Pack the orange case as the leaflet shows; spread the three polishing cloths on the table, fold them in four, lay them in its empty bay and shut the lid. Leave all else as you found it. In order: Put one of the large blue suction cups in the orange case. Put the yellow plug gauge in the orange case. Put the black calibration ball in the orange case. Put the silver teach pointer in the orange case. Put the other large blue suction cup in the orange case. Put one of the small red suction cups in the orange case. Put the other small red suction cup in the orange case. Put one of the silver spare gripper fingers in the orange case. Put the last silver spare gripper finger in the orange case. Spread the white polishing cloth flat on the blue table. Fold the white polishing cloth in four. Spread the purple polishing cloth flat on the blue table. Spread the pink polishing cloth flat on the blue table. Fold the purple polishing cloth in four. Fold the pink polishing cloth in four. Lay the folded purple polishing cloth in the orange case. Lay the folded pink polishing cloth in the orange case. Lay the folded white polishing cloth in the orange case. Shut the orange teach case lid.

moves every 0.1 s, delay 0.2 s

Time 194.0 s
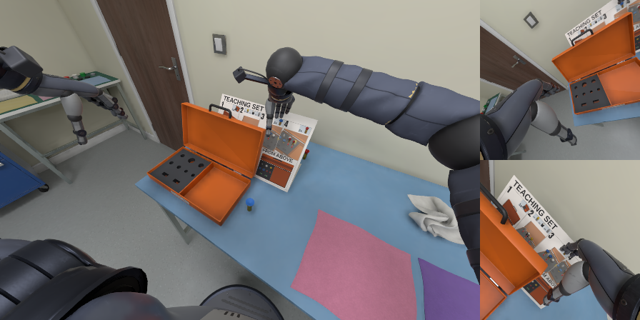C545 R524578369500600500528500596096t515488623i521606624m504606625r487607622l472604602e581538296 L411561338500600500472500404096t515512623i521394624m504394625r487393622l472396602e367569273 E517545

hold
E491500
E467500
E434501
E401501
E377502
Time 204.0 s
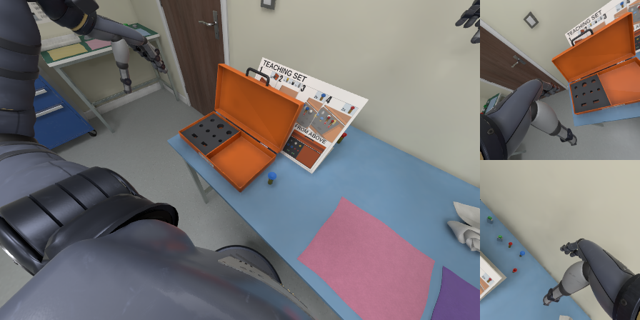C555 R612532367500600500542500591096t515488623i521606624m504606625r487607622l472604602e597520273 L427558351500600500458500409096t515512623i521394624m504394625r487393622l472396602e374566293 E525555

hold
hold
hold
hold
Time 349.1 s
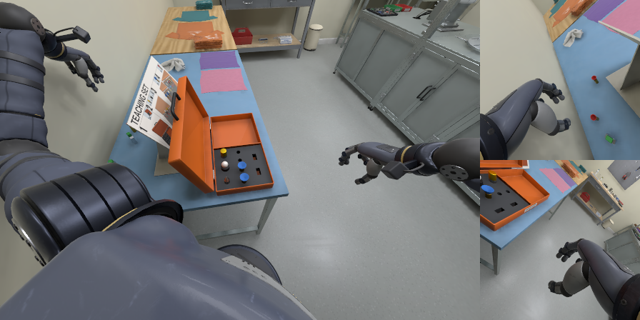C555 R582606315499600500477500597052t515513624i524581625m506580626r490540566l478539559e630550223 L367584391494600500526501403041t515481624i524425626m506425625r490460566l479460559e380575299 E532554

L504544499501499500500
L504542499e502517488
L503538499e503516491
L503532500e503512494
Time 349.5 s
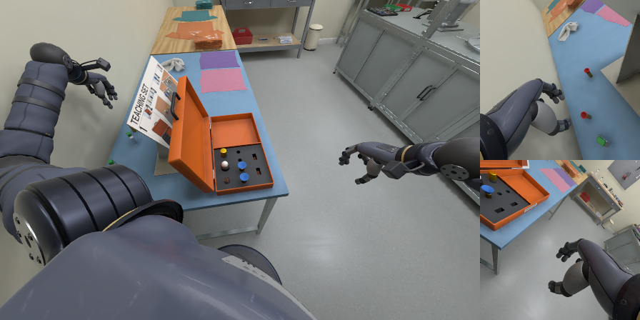C555 R582606315499600500477500597052t515513624i524581625m506580626r490540566l478539559e630550223 L369602391494600500526502404041t515481624i524425626m506425625r490460566l479460559e379580292 E532554

L502524500
L502517499
L501509499
hold
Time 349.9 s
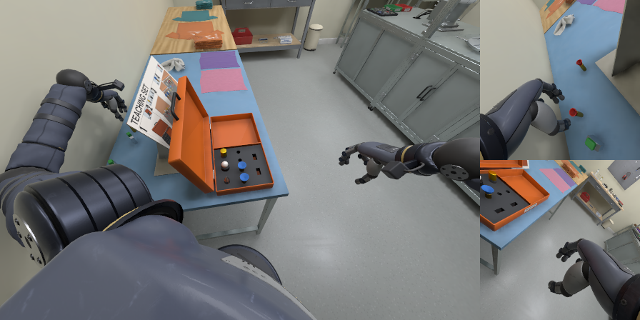C555 R582606315499600500477500597052t515513624i524581625m506580626r490540566l478539559e630550223 L370616391494600500527502404041t515481624i524425626m506425625r490460566l479460559e380586289 E532554

hold
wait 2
L500511500
L500523500500501499500
L499529499e503509497
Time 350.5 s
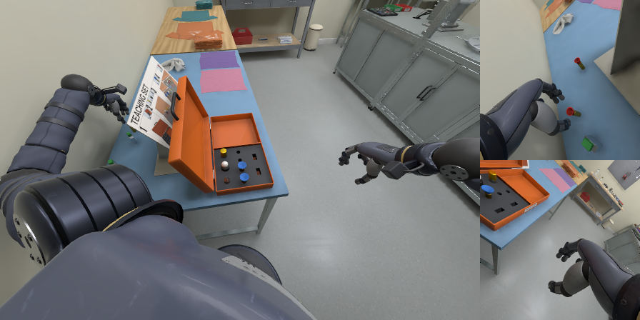C555 R582606315499600500477500597052t515513624i524581625m506580626r490540566l478539559e630550223 L370618391494600501527502404041t515481624i524425626m506425625r490460566l479460559e380586288 E532554

L500526500500500500500e504510498
L500519500
L500511500
L500505499
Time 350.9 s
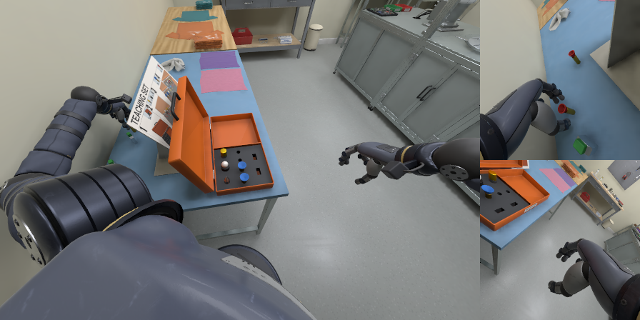C555 R582606315499600500477500597052t515513624i524581625m506580626r490540566l478539559e630550223 L370629391495600500526501403041t515481624i524425626m506425625r490460566l479460559e381589287 E532554

hold
L500500500
hold
hold
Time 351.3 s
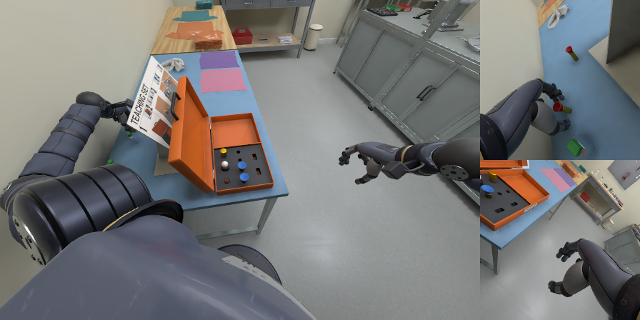C555 R582606315499600500477500597052t515513624i524581625m506580626r490540566l478539559e630550223 L370632391495600500526502404041t515481624i524425626m506425625r490460566l479460559e381590287 E532554

hold
Lt500491500i500510500m500508500
Lt500488500i500513500m500512500
Lt500488500i500514499m500512500
Lt500490500i500507499m500510500
Lt500497500i500505500m500505500
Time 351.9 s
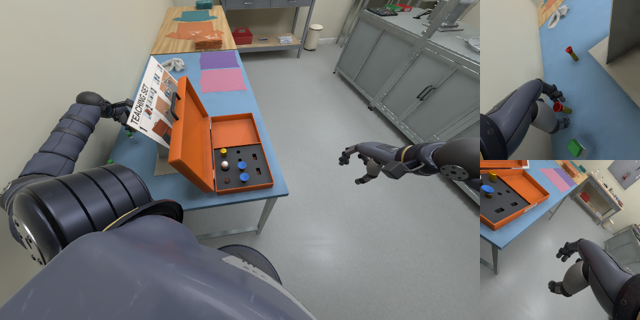C555 R582606315499600500477500597052t515513624i524581625m506580626r490540566l478539559e630550223 L370632391495600500526502404027t515475624i524433626m506432625r490460566l479460559e381590287 E532554

Lt500496500m500504500
Lt500497499i499502500m500502499
Lt501491497i499504498m500504498r500500498l500500498
Lt501493498r500500497
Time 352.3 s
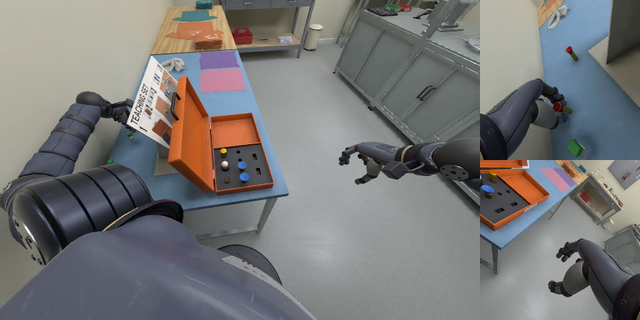C555 R582606315499600500477500597052t515513624i524581625m506580626r490540566l478539559e630550223 L370632391495600500526502404011t515467625i524441626m506441625r490460566l479460559e381590287 E532554

Lt501493498l501500497
Lt500492498i499505499m500504499r500500497
Lr500500497l501500498
Lt501491497l500500498
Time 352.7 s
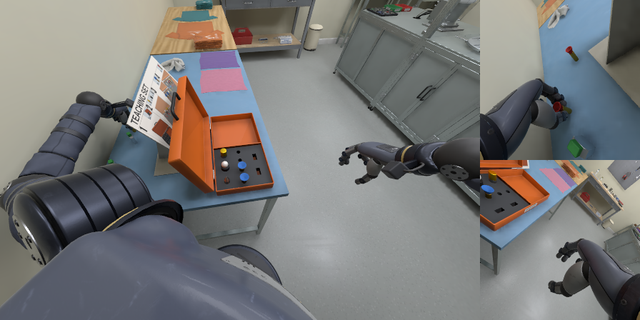C555 R582606315499600500477500597052t515513624i524581625m506580626r490540566l478539559e630550223 L370632391495600500526502404008t515465624i524442625m506442625r490460564l479460557e381590287 E532554

Li499506498m499505498r500500497l500500498
Lt501492498i499505498m499504498l500500498
Lt501494498r500500497l500500498
Li499504499m500503499r499499498l500499498
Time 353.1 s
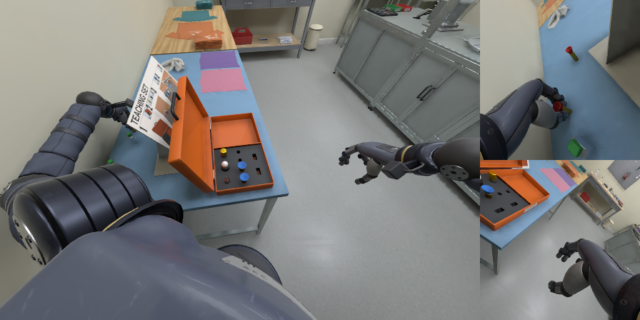C555 R582606315499600500477500597052t515513624i524581625m506580626r490540566l478539559e630550223 L370632391495600500526502404007t515465624i524442626m506442625r491460561l479460555e381590287 E532554

hold
Lt501492498r500499499l500499499
L500498500t500491498i499505498r500499499l500499499
L500496500t500492498
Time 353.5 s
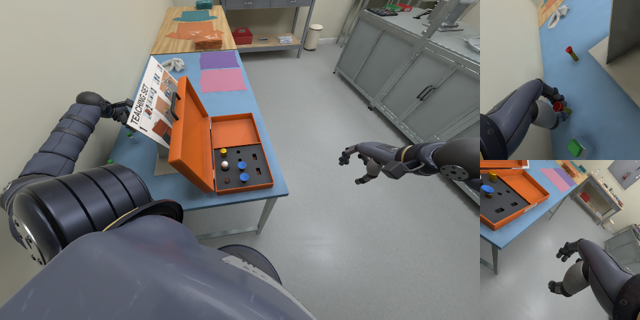C555 R582606315499600500477500597052t515513624i524581625m506580626r490540566l478539559e630550223 L370632391495600500526502404007t515465624i524442626m506443625r490460558l479459552e381590287 E532554

L500494500t500493498r500499499l500499499
L500492500t501495498i499503499r500498499
L501484500t501496499m500502499r500499500l500500501
L501473499r500500501
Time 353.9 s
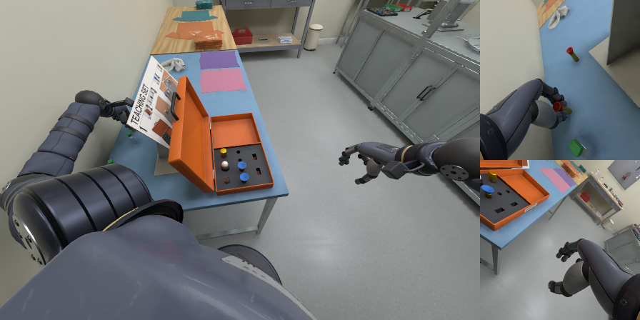C555 R582606315499600500477500597052t515513624i524581625m506580626r490540566l478539559e630550223 L370631391495600500526502404007t514465624i524442625m506443625r490459557l478458551e381590287 E532554

L501463499t501494499e497491504
L504455500500498500500t501493498e498490508
L507450501500496500500e498487511
L510449502500495500500t501494498e498484514
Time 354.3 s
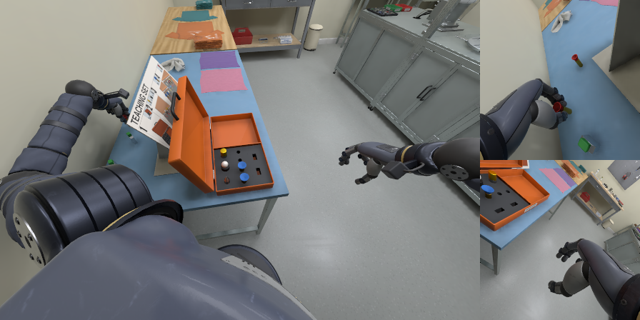C555 R582606315499600500477500597052t515513624i524581625m506580626r490540566l478539559e630550223 L370620391495600501526502404008t515465624i523442625m506443625r490458557l478458552e380587288 E532554

L511450502500494500500e499482515
L512450502500494500500e499479516
L512450502500494501500e500478518
L512451502500494501500t500493498i499505498m500503498r499499500e501477518
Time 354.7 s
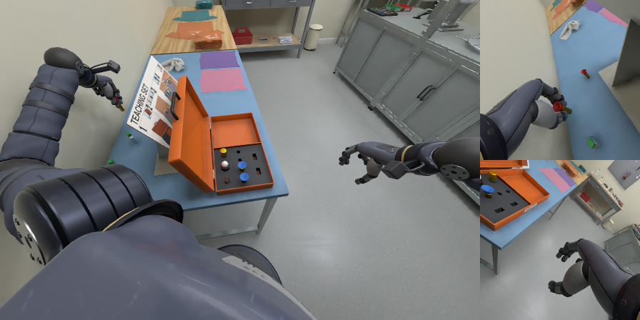C555 R582606315499600500477500597052t515513624i524581625m506580626r490540566l478539559e630550223 L374599391495600501533502406008t515465624i524442625m506442625r490458557l478458552e379581293 E532554

L512450502501494500500r499499499l500500499e502475518
L512450502501494500500e503473518
L513451501500493500500t501491498m500504499e505472519
L515451500500493500500t502489496i499506498m500505498
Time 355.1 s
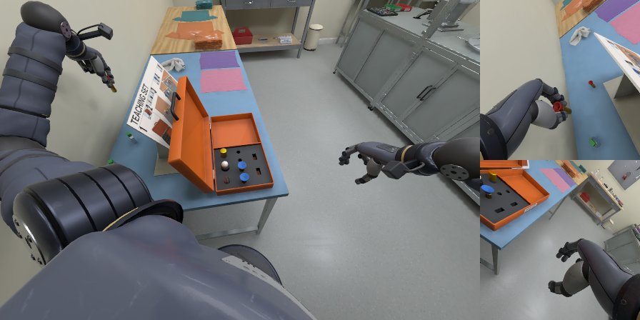C555 R582606315499600500477500597052t515513624i524581625m506580626r490540566l478539559e630550223 L379578392494600501541504409007t514465624i523442625m506443624r490457557l478458552e379571301 E532554

L523458498501495500500
L534470495501497499500t501492498i499505499m500504499r500499499
L543483492501498498500t501495499i499504499m500503499
L548493489501499498500t501494499
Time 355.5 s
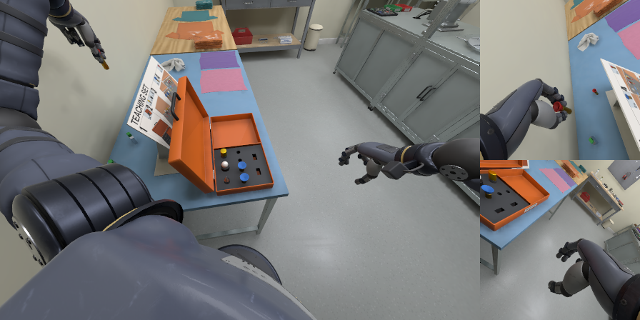C555 R582606315499600500477500597052t515513624i524581625m506580626r490540566l478539559e630550223 L386558392494600502549504413007t515464624i524442625m506443625r490457557l478458551e382559308 E532554

L549499488501500498500t501493498
L549500488501500497500t501493498i500503499
L549500488501500497500t501495498m500502499r500501501
L549499488501500497500t501496499i500502499m500501499r500501502l501501501
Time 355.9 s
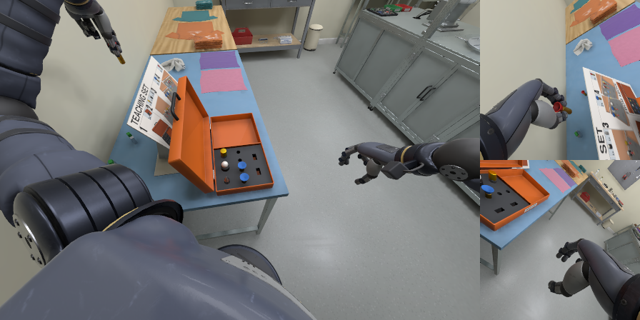C555 R582606315499600500477500597052t515513624i524581625m506580626r490540566l478539559e630550223 L406554388496600504551505414007t515465624i524443625m506443625r490457556l478458551e383554311 E532554

L549500488501500497500t500497499l501501502
L549500488501500497500t501495499i499503499m500502499r500501502l501501502
L549500488501500497500t501492498i499504499m500503499
L549499488501500497500t501491497i499505498m500504498r500500499l500499499e514476512
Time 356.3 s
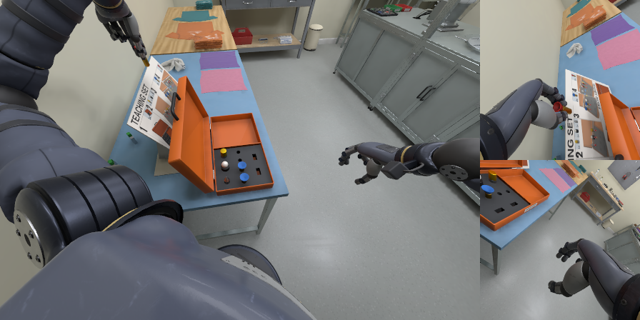C555 R582606315499600500477500597052t515513624i524581625m506580626r490540566l478539559e630550223 L427554383500600506552505415008t515465624i524442625m506442625r490458558l478459552e386548315 E532554

L549500488501500497500r500499498
L549500487501500497500t501493498m500504499l500499498
L548506486501500498500t501492498m500504499r500499498
L544514484500499499500t501489496i498506498m500505498
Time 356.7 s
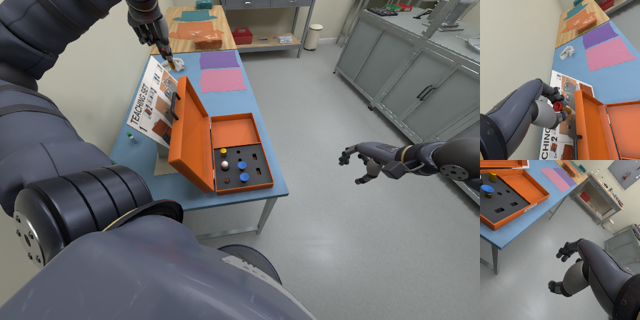C555 R582606315500600500477500597052t515513624i524581625m506580626r490540566l478539559e630550223 L448554378504600508552505415007t515464624i524443625m506443624r490458558l478459552e392538320 E532554

L537524482499498500500t501489497e520486513
L530533480499497501500t501490497i499505499e519490512
L525538479498496501500t501491497m500504498e521494513
L524539479498495502500t501492498e523495515
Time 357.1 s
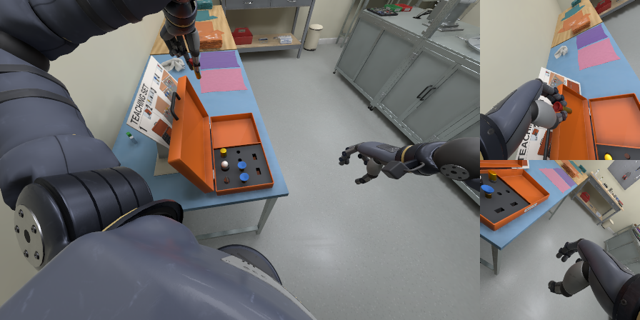C555 R582606315500600500477500597052t515513624i524581625m506580626r490540566l478539559e630550223 L467560372505600509554505416007t515464624i524443625m506443625r490457556l478458551e401531327 E532554

L523539480498495502500t501493498i499504499m500503499e527495516
L524540480498496502500t501494499i499503499e530497517
L524540479497496502500t501495499i499502499m499502499r500500501l501500501e534500518
L523540479497496502500t501497499r500501502l501501502e538501517
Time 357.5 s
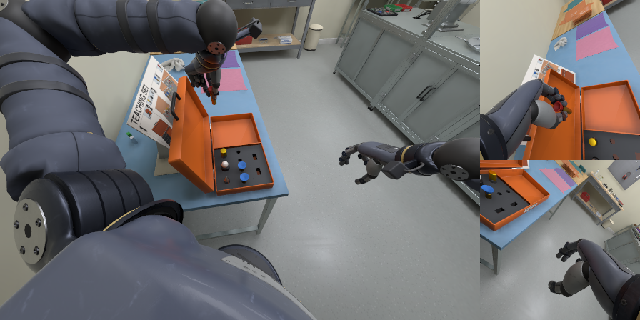C555 R582606315500600500477500597052t515513624i524581625m506580626r490540566l478539559e630550223 L477576363501600507559505419007t515465624i524443625m507443625r490457556l478458551e412528333 E532554

L523539479498496502500i499502499m500501499r500501503
L524539479498496502500t501498499i499501499r500501503l500501503
L524540480498496502500t501496499i499502499m500501500r500501503
L523541480498496502500t501492498i499504499m500503499r500500501l500500501
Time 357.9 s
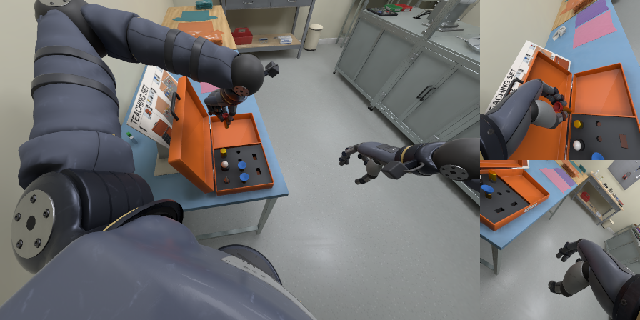C555 R582606315500600500477500597052t515513624i524581625m506580626r490540566l478539559e630550223 L487594354498600504564504423008t515466624i524442625m506443625r490458558l479459553e427528341 E532554

L518539483498496502500t501488496i499507498m500505498r500500498l500500499
L512536488t501488496i499508498l501499498e529517506
L507530494499499500500t501489497i499507498r500499497
L502523498t501491497i499506498l500499498
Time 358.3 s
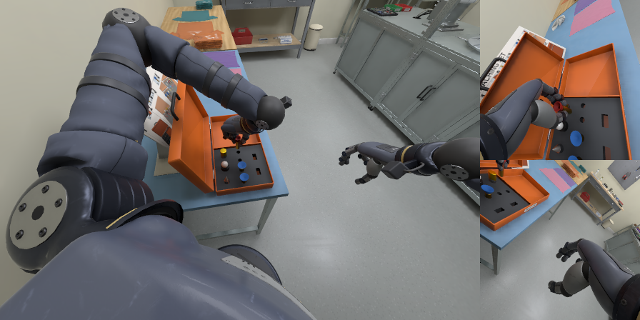C555 R582606315499600500477500597052t515513624i524581625m506580626r490540566l478539559e630550223 L496611346494600501568505427007t515465624i524442625m506443625r490458560l478460554e446535346 E532554

L500514500500500500500t501492497i499505498m499504498r500499498
L499506500t501494498i499504499m499503499
Lt501495499i499503499m500502499
Lt501493498i498505498m500503499
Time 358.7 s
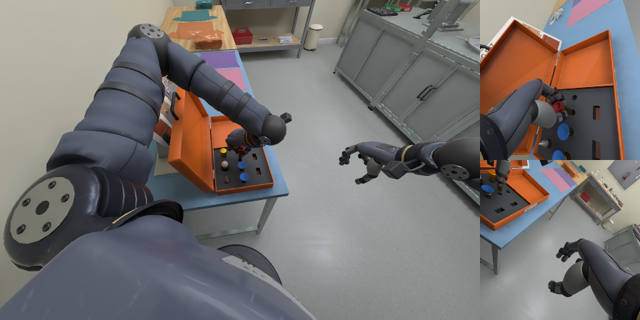C555 R582606315499600500477500597052t515513624i524581625m506580626r490540566l478539559e630550223 L498621344493600500569505428007t515465624i524443625m506443625r490457557l478458552e451541348 E532554

hold
Lm500502499
Li499504499
hold
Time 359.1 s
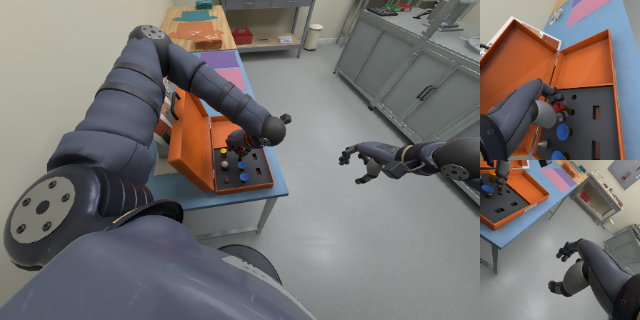C555 R582606315499600500477500597052t515513624i524581625m506580626r490540566l478539559e630550223 L498622344493600500569505428007t515465624i524442625m506443625r490457556l478458551e451541348 E532554

hold
L499502500501500498500t500493498i499506498m500503499
L498504500501500496500
L498505500501500496500
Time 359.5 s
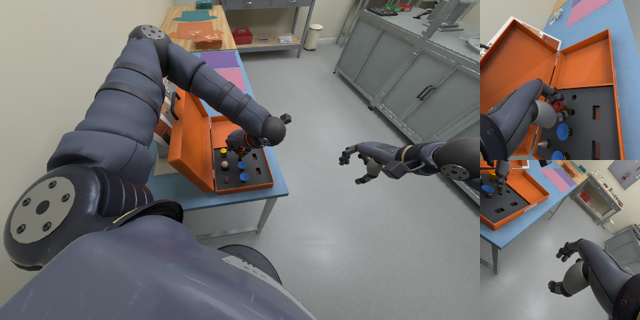C555 R582606315499600500477500597052t515513624i524581625m506580626r490540566l478539559e630550223 L498621344493600500569505427007t515465624i524442626m506443625r490457556l478458551e451541348 E532554

L498505500
L499505500
L500504500t501494498i499504498m500502499
L501502500
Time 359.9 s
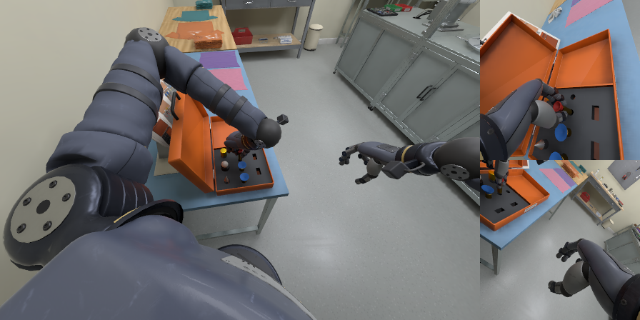C555 R582606315499600500477500597052t515513624i524581625m506580626r490540566l478539559e630550223 L498624344498600501569502428007t515465624i524442625m506443625r490457556l478458551e449542348 E532554

Li499504499
L500500500t501492498i499505499m500503499
Lt501488497i499507498m500505498
Lt501493498i499505498m500503499
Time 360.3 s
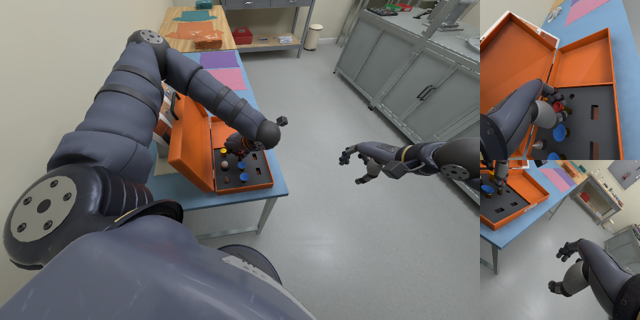C555 R582606315499600500477500597052t515513624i524581625m506580626r490540566l478539559e630550223 L498625344498600501569503428007t515465624i524442625m506443625r490457556l478458551e449543348 E532554

Lt500494498m500502499
Lt500496499i499503499
Lt500497499m500501499r500500501l501500501
Lt501496499r500501502l501501502
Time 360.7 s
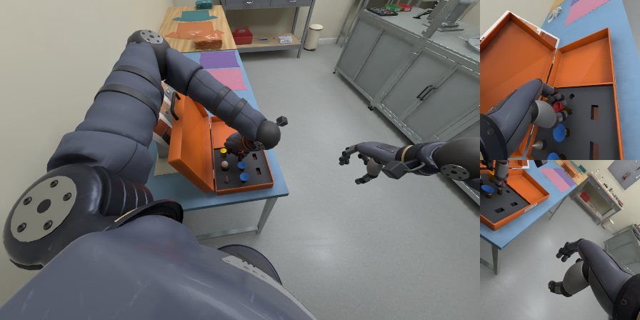C555 R582606315499600500477500597052t515513624i524581625m506580626r490540566l478539559e630550223 L498625344498600501569502428007t515465624i524442625m506443625r490457556l478458551e449543348 E532554

L500500499m500501500
L500501499
L500503499t501495499
L499504500m500502499
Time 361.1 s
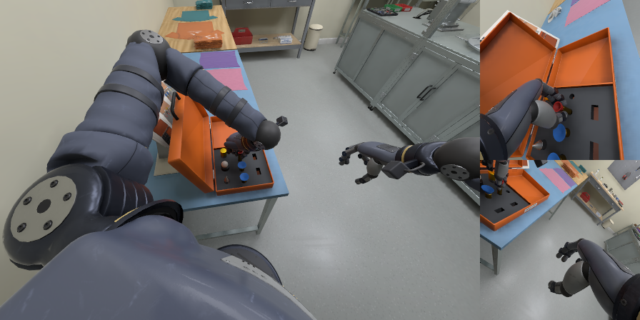C555 R582606315499600500477500597052t515513624i524581625m506580626r490540566l478539559e630550223 L498625344498600501569502428008t515465624i524442625m506443625r490458558l479459553e449543348 E532554

L499505500t501496499
L500505500m500501499r500500501
L500505500t500497499i499502499l500500501
L500504500i499503499
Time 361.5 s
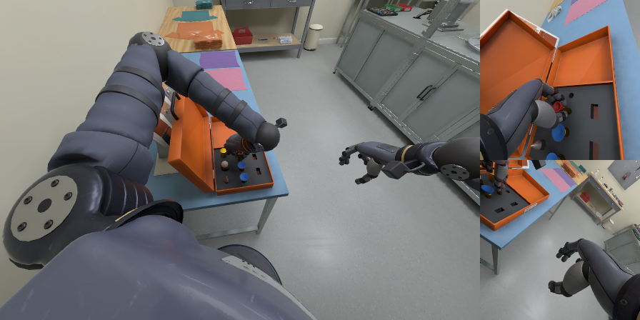C555 R582606315499600500477500597052t515513624i524581625m506580626r490540566l478539559e630550223 L497626344498600501569502428008t515465624i524442625m506443625r490458558l479459553e449544348 E532554

L500504500m500501500r500500501
L500505500t501495499
L500505500t501494499i499504499m500502500r499500500
L500505500m500502499r499500499l500500499
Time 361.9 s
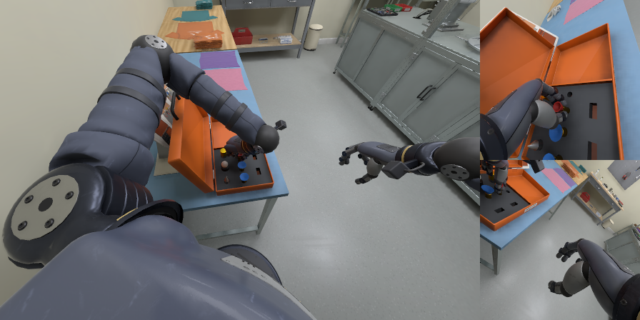C555 R582606315499600500477500597052t515513624i524581625m506580626r490540566l478539559e630550223 L498628344498600501569502427008t515465624i524442625m506443625r490458560l478459554e450545348 E532554

Lt501496499
Lt500497499i500503499m500501499
Ll501500501
Lt500497499i500502499r500500501
